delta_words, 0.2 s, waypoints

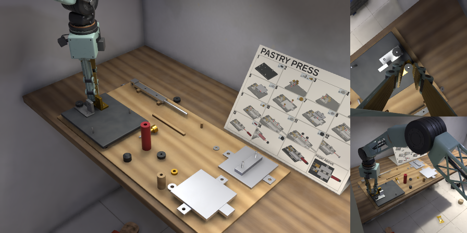R -290 775 1178, 0 100 0, 0 0 100, 27. Base. Camera 844, 0 60 80, 100 0 0

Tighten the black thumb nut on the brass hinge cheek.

R right 0 cw 15 close 27 B500500500
